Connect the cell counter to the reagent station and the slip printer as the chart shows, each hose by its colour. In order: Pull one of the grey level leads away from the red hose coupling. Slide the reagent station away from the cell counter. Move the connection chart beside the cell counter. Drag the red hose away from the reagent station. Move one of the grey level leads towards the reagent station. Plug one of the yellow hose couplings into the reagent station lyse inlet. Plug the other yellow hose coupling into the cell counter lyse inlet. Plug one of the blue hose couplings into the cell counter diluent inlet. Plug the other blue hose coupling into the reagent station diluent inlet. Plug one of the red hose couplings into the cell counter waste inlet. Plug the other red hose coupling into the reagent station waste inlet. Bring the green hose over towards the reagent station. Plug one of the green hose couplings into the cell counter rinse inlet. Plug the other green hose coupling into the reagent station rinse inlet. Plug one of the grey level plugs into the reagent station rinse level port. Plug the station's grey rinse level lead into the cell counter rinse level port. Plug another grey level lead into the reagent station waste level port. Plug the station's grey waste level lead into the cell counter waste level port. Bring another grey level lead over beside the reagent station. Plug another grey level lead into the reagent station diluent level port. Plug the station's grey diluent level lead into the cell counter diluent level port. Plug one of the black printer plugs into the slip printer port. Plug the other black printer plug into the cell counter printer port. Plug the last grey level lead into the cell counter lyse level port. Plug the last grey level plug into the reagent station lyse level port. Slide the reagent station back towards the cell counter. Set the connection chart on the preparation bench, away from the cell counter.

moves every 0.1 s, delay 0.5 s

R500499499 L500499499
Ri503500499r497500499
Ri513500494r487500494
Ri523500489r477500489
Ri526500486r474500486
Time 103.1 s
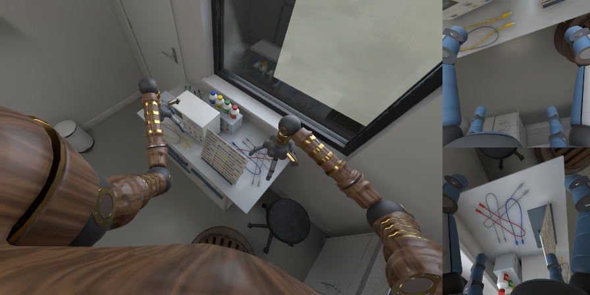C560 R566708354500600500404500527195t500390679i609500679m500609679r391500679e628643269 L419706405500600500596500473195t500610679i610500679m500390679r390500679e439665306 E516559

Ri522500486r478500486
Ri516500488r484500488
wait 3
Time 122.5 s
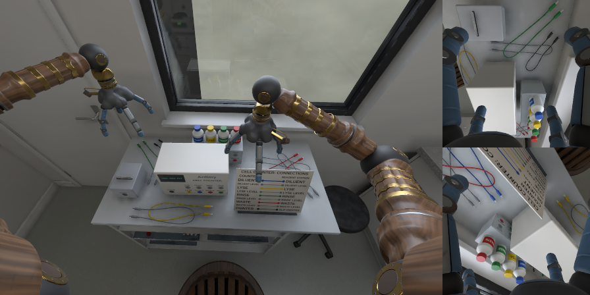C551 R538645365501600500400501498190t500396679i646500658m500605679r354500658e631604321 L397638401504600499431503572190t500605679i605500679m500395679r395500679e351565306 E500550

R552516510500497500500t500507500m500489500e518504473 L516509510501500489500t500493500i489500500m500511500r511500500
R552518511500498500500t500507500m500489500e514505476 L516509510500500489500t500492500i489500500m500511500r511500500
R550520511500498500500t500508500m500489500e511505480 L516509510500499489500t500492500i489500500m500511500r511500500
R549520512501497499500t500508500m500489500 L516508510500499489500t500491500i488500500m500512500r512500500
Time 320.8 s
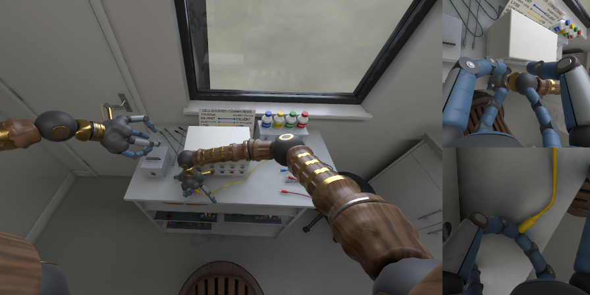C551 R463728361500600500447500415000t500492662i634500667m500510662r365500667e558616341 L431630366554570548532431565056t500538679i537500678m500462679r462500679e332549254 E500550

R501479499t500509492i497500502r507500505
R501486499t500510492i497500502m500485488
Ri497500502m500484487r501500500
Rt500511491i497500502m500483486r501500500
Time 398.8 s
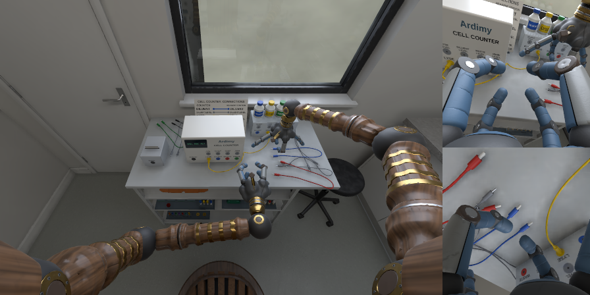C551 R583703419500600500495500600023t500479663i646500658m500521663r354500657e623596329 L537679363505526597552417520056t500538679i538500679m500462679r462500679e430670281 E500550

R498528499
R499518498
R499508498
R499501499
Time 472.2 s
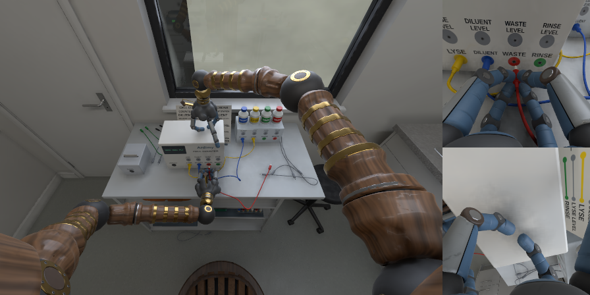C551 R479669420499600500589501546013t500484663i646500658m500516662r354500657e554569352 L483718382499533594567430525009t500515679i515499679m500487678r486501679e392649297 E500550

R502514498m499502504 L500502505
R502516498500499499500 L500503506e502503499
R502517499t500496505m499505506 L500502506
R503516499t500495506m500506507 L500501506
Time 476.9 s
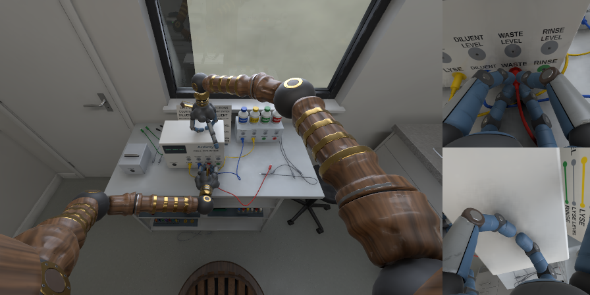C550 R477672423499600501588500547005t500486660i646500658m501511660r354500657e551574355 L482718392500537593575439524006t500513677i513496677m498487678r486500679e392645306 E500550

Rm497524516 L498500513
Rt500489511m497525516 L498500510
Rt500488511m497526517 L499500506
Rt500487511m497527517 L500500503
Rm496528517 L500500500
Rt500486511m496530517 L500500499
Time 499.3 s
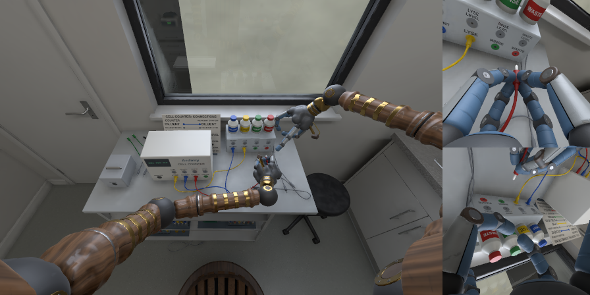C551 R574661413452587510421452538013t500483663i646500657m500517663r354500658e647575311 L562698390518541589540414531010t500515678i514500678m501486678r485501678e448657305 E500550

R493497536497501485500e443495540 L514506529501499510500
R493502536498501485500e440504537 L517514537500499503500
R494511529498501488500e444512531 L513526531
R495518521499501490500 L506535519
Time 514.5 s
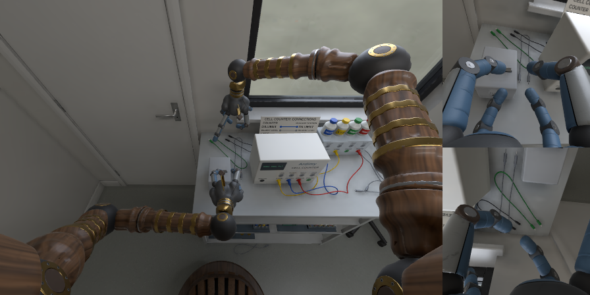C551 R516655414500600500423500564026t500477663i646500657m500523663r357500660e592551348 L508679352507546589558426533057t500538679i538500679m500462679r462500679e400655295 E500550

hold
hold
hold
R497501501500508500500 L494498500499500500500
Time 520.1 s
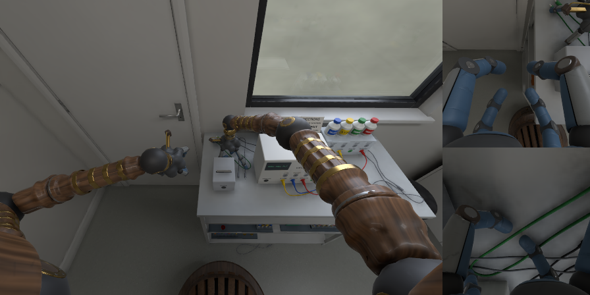C551 R512729422501600499572500569019t500481662i646500657m500519662r355500658e558602347 L449670368500582558570459558057t500538679i538500679m500462679r462500679e353617287 E500550

Rt500504501m500496501
R501502498t500504501m500496501
Rt500504501m500496501
Rt500504501m500496501
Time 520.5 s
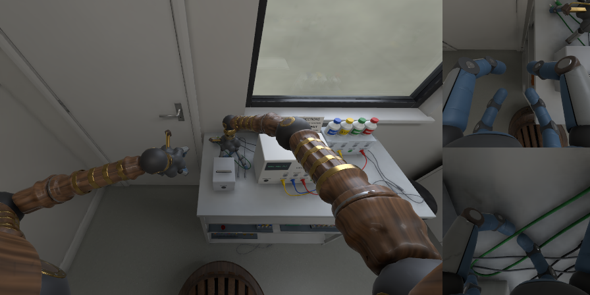C551 R512729422501600499572500569008t500486662i646500657m500514662r355500658e558603347 L449670369500582558570459558057t500538679i538500679m500462679r462500679e353617287 E500550

Rt500504500m500495501
Rt500501499m500498498
Rt500505496i495500504m500492494r502500502 L501500500
Rt500508493i493500506m500488490r506500505
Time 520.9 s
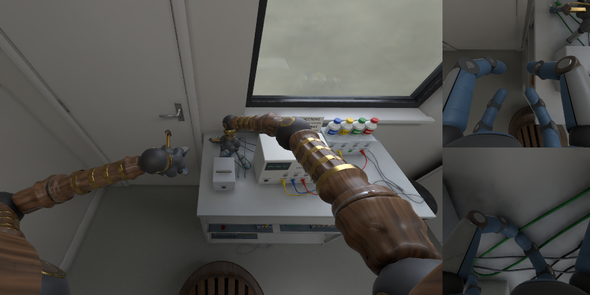C551 R512729422501600499572500569000t500490662i646500657m500510662r355500658e558603347 L449670368500582558570459558057t500538679i538500679m500462679r462500679e353617287 E500550

Rt500509494i492500506m500486491r510500509
R500501498i492500506r510500508
R500498498i492500506r507500506
R500495498i492500506m500487490r508500506
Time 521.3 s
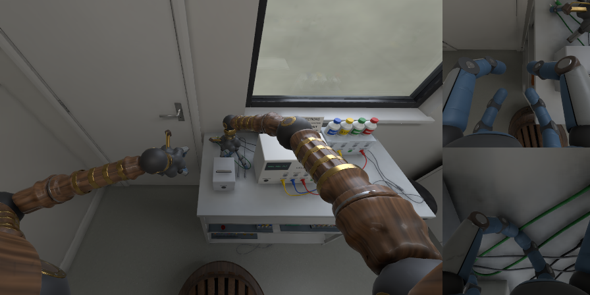C551 R512729422501600500573500569000t500491663i645500658m500509663r355500658e559602347 L448670369500582558570459558057t500538679i538500679m500462679r462500679e353617287 E500550

R500491498t500509493i492500505r508500506
R501481498i492500505r508500506
R502470498i492500505r508500506
R503460497i492500505r508500505
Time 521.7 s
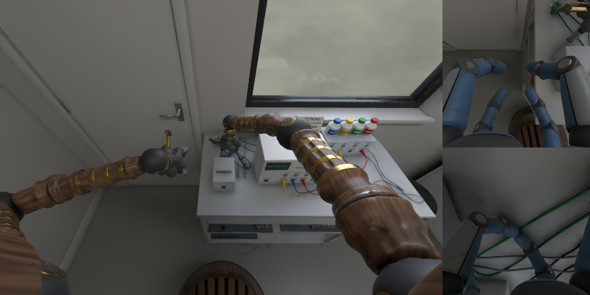C551 R512729422501600499572500569000t500491664i638500663m500509664r356500660e559602347 L449670369500582558570459558057t500538679i538500679m500462679r462500679e353617287 E500550

R503455496i492500504r508500505
R504453496i492500504r508500505
R504453495i493500504r508500505
R505454494499497500500r509500505e514470502
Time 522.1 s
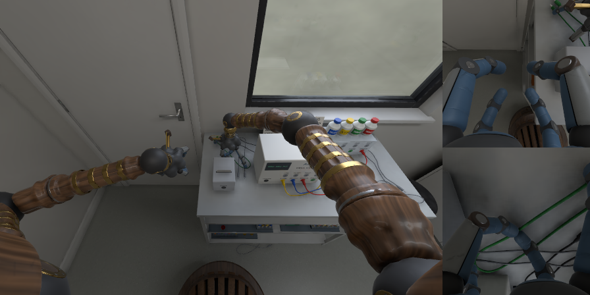C551 R513721421501600500572499569000t500491664i629500670m500509664r365500666e565595349 L448670368500582558570459558057t500538679i538500679m500462679r462500679e353617286 E500550

R505454493499494501500i496500502r508500504e514469501
R506454493499493501500r506500503
R507454492499493500500r505500502
R507455490499492500500e513472497
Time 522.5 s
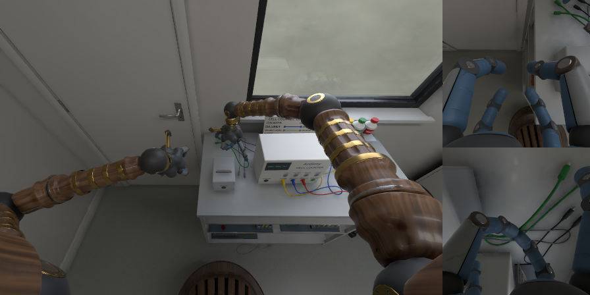C551 R514702420500600501572499569000t500491664i619500675m500509664r374500672e575580351 L448670368500582558570459558057t500538679i538500679m500462679r462500679e353617287 E500550

R507455489499492500500
R508456487499492500500
R509457486499492500500e516476493
R510457484499490500500e517474491
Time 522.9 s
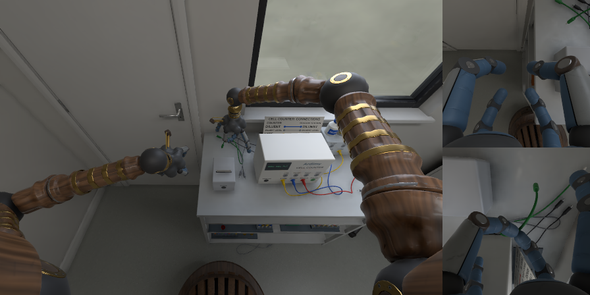C551 R516682417500600501565500576000t500491664i615500677m500509664r382500676e584566350 L448670368500582558570459558057t500538679i538500679m500462679r462500679e353617286 E500550

R509458482499488501500e517474490
R509459480499487500500e515476490
R510460478499487500500e516477489
R510461476499488500500e516478488
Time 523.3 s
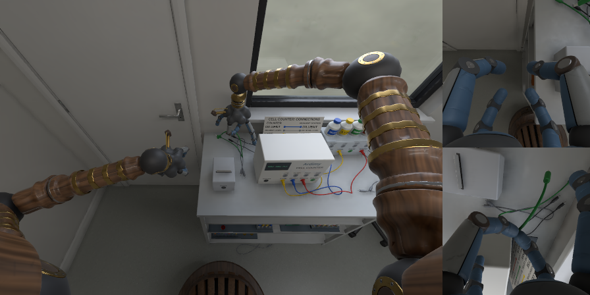C551 R519663412500600501555500583000t500491664i615500677m500509664r385500677e592552347 L448671368500582558570459558057t500538679i538500679m500462679r462500679e353617286 E500550

R510461475499488500500e517478486
R510463473499487500500e521490487
R510464472499487500500e524497487
R509467470499487501500e525503488
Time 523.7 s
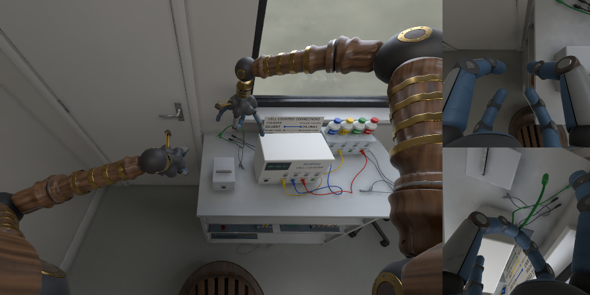C551 R523646404499600501539500592000t500491664i615500677m500509664r385500677e601539342 L448670368500582558570459558057t500538679i538500679m500462679r462500679e353617286 E500550

R508469468499486501500e524505488
R507471465499486500500
R506473464499486500500e518500488
R505477468499488500500e517510492
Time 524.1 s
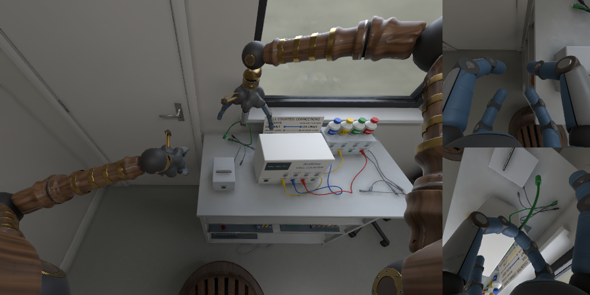C551 R527629393499600501520500598000t500491664i615500677m500509664r385500677e611531335 L448670368500582558570459558057t500538679i538500679m500462679r462500679e353617287 E500550

R505483475499491500500e512509495
R503490486e504504499
R501496495499499500500e498502502
hold
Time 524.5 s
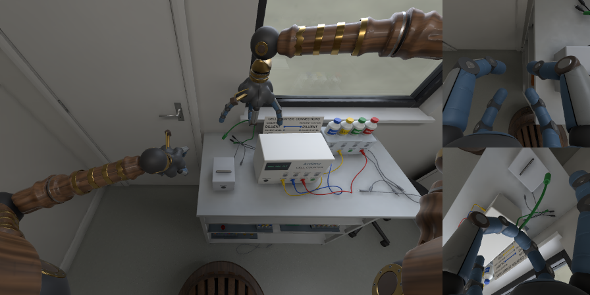C551 R530616378499600501499499600000t500491664i615500677m500509664r385500677e622530328 L448670369500582558570459558057t500538679i538500679m500462679r462500679e353617287 E500550

hold
hold
R501499498500500500500
hold
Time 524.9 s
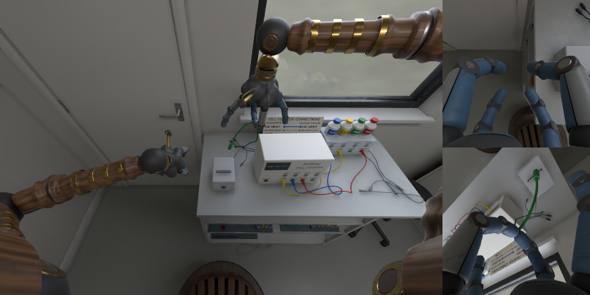C551 R531612372499600500491500600000t500491664i615500677m500509664r385500677e625532326 L448670369500582558570459558057t500538679i538500679m500462679r462500679e353617287 E500550

R502500499
hold
hold
hold
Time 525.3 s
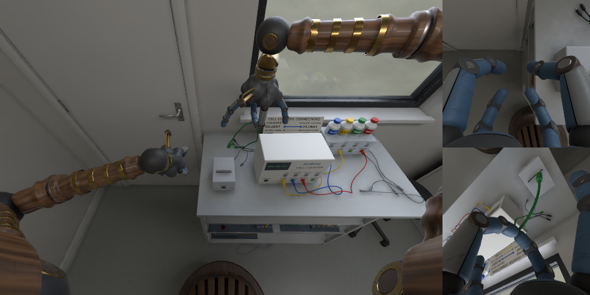C551 R531612372499600500491500600000t500491664i615500677m500509664r385500677e626532326 L448670369500582558570459558057t500538679i538500679m500462679r462500679e353617287 E500550

hold
hold
hold
hold
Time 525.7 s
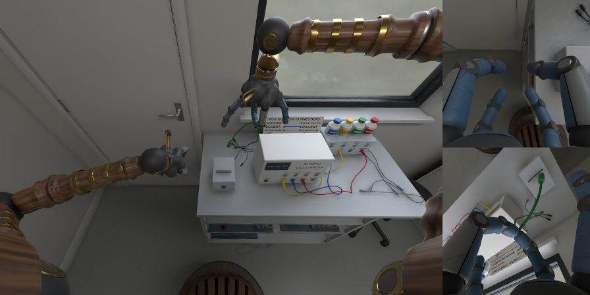C551 R531612372499600499491500600000t500491664i615500677m500509664r385500677e626532326 L448670369500582558570459558057t500538679i538500679m500462679r462500679e353617287 E500550

R497495509
R494491521
R491488531
R490486536e475500517
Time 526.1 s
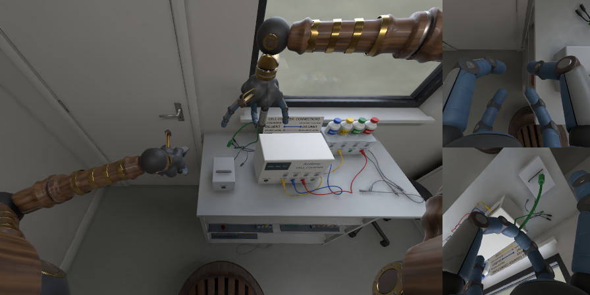C551 R531612372499600499491500600000t500491664i615500677m500509664r385500677e626532326 L448670369500582558570459558057t500538679i538500679m500462679r462500679e353617287 E500550

R489485538e472498517
R490484537501500499500e471498516
R491483536e470500516
R491481536e470500515
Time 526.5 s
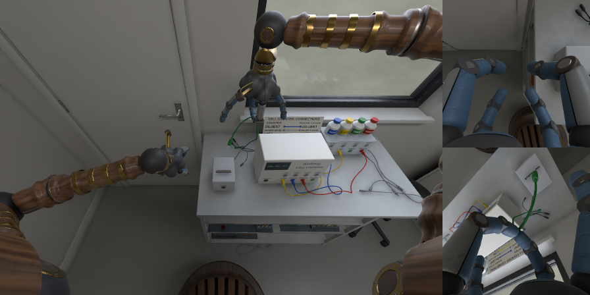C551 R529609381499600499491501600000t500491664i615500677m500509664r385500677e621533330 L448670369500582558570459558057t500538679i538500679m500462679r462500679e353617287 E500550

R492480536e469500514
R493479536e467500514
R493477536e465500513
R493477534e464499512
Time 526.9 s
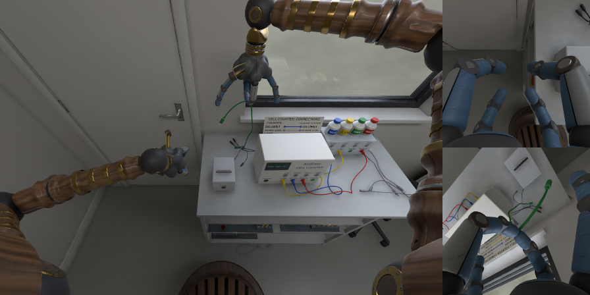C551 R524602397499600499491501600000t500491664i615500677m500509664r385500677e609532336 L448670368500582558570459558057t500538679i538500679m500462679r462500679e353617287 E500550

R495481528502500499500e467500510
R497485521e472500508
R499491511
hold
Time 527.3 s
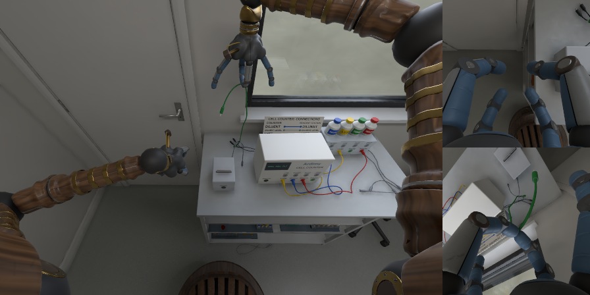C551 R520593414499600498491501600000t500491664i615500677m500509664r385500677e596531341 L448670368500582558570459558057t500538679i538500679m500462679r462500679e353617287 E500550

hold
hold
hold
R501499499
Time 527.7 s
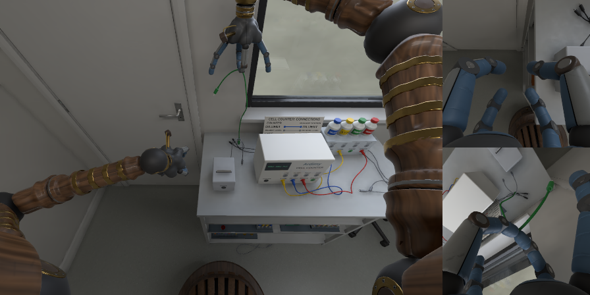C551 R518587424500600499490501600000t500491664i615500677m500509664r385500677e586531344 L448671368500582558570459558057t500538679i538500679m500462679r462500679e353617286 E500550

hold
hold
hold
hold
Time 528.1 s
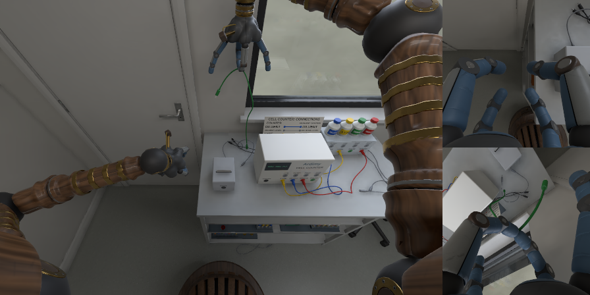C551 R518587424500600500491500600000t500491664i615500677m500509664r385500677e585530344 L448671368500582558570459558057t500538679i538500679m500462679r462500679e353617287 E500550

hold
hold
hold
hold
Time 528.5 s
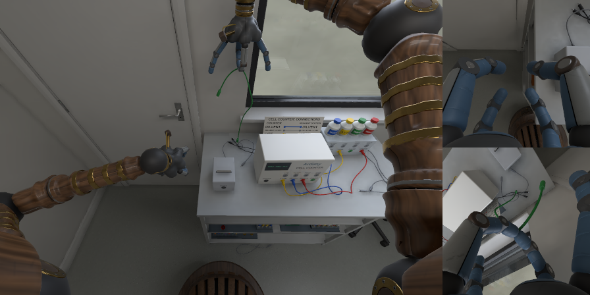C551 R518587424500600500491500600000t500491664i615500677m500509664r385500677e586530344 L448671368500582558570459558057t500538679i538500679m500462679r462500679e353617286 E500550

hold
hold
hold
hold
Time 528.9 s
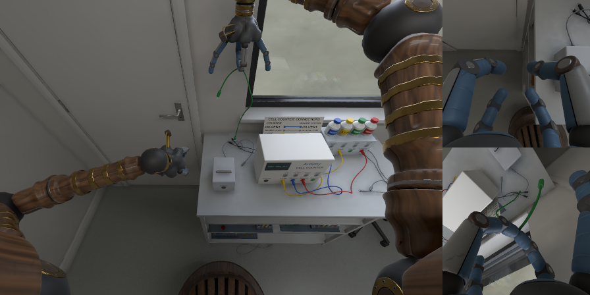C551 R518587424500600500491500600000t500491664i615500677m500509664r385500677e585530344 L448671368500582558570459558057t500538679i538500679m500462679r462500679e353617286 E500550

hold
hold
hold
hold
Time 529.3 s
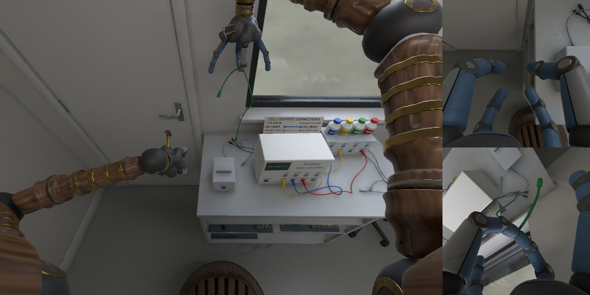C551 R518587424500600500491500600000t500491664i615500677m500509664r385500677e585530344 L448671368500582558570459558057t500538679i538500679m500462679r462500679e353617286 E500550

hold
hold
hold
hold
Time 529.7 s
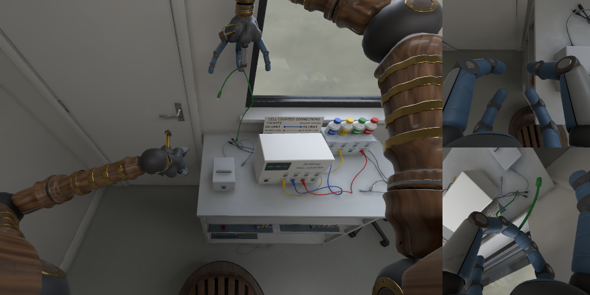C551 R518587424500600500491500600000t500491664i615500677m500509664r385500677e585530344 L448671368500582558570459558057t500538679i538500679m500462679r462500679e353617286 E500550

hold
hold
hold
hold
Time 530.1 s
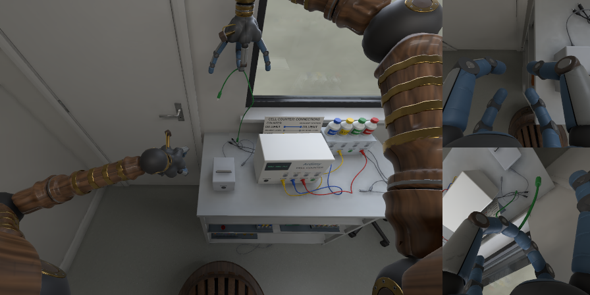C551 R518587424500600500491500600000t500491664i615500677m500509664r385500677e585530344 L448671368500582558570459558057t500538679i538500679m500462679r462500679e353617286 E500550

hold
hold
hold
hold
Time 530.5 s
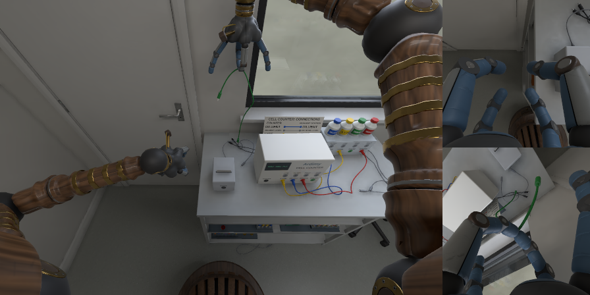C551 R518587424500600500491500600000t500491664i615500677m500509664r385500677e585530344 L448671368500582558570459558057t500538679i538500679m500462679r462500679e353617286 E500550

hold
hold
hold
hold
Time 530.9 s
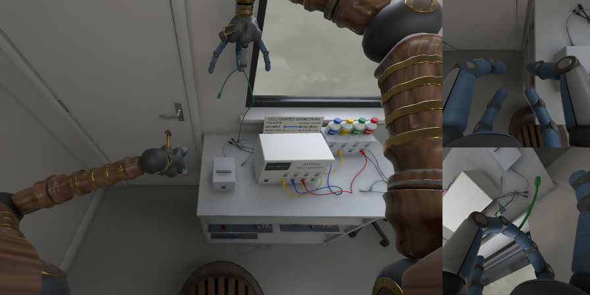C551 R518587424500600500491500600000t500491664i615500677m500509664r385500677e585530344 L448671368500582558570459558057t500538679i538500679m500462679r462500679e353617286 E500550

hold
hold
hold
R506498486
R510496473
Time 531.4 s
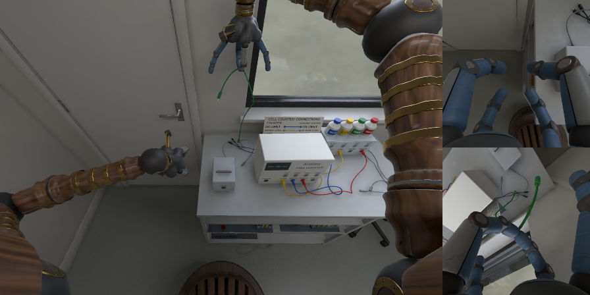C551 R518587424500600500491500600000t500491664i615500677m500509664r385500677e585530344 L448671368500582558570459558057t500538679i538500679m500462679r462500679e353617286 E500550

R515494461e533491486
R517493453e537489482
R518494449e537491481
R515495449e534495482 L501499499
R513497449e533508486
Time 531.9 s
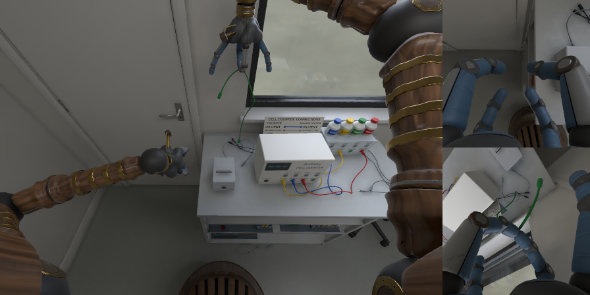C551 R520587419500600500491500600000t500491664i615500677m500509664r385500677e592529342 L448671368500582558570459558057t500538679i538500679m500462679r462500679e353617286 E500550

R511498449
R510500449
R509501448
R508502447e523498483
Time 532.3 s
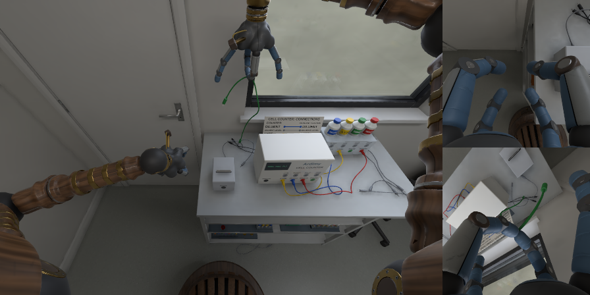C551 R526585399500600502491498600000t500491664i615500677m500509664r385500677e609524333 L448670368500582558570459558057t500538679i538500679m500462679r462500679e353617287 E500550

R508502449e520496483
R506502456e516498486
R504502466e512509494
R503500482e506512501
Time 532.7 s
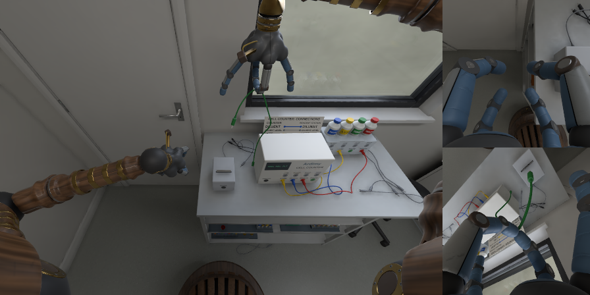C551 R531585377500600502491499600000t500491664i615500677m500509664r385500677e622525325 L448670369500582558570459558057t500538679i538500679m500462679r462500679e353617287 E500550

R501500494
hold
hold
hold
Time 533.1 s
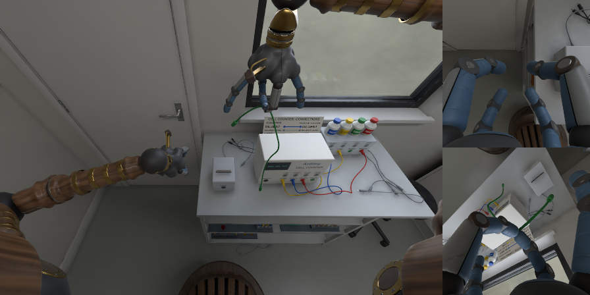C551 R534586359500600501491499600000t500491664i615500677m500509664r385500677e630524319 L448670369500582558570459558057t500538679i538500679m500462679r462500679e353617287 E500550

hold
hold
R500499499
hold
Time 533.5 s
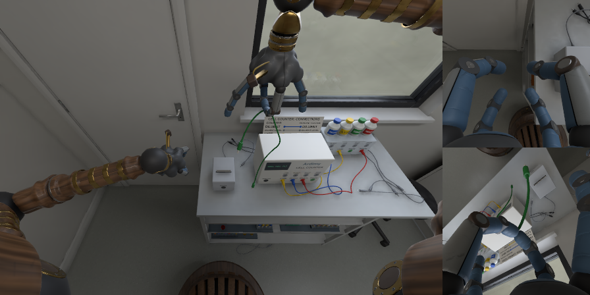C551 R534586357500600500491500600000t500491664i615500677m500509664r385500677e631526319 L448670369500582558570459558057t500538679i538500679m500462679r462500679e353617287 E500550

hold
hold
hold
B500499500
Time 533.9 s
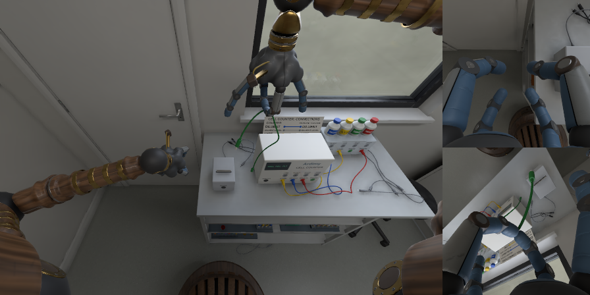C551 R534586357500600500491500600000t500491664i615500677m500509664r385500677e631526319 L448670369500582558570459558057t500538679i538500679m500462679r462500679e353617287 E500550

B499496500
B498490500
B497483500
B495476500
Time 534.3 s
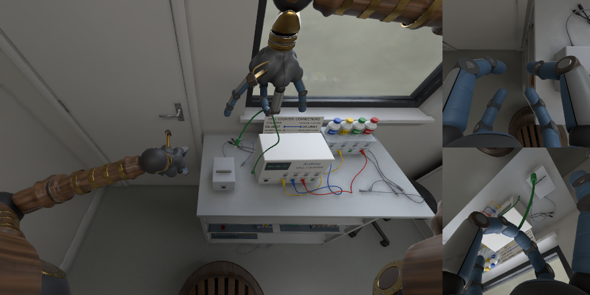C551 R534586357500600500491500600000t500491664i615500677m500509664r385500677e630526319 L448670369500582558570459558057t500538679i538500679m500462679r462500679e353617287 E500550

R505499498500500501500 B494470500
L503498498500500501500 B493464500
B492459500
B491453500
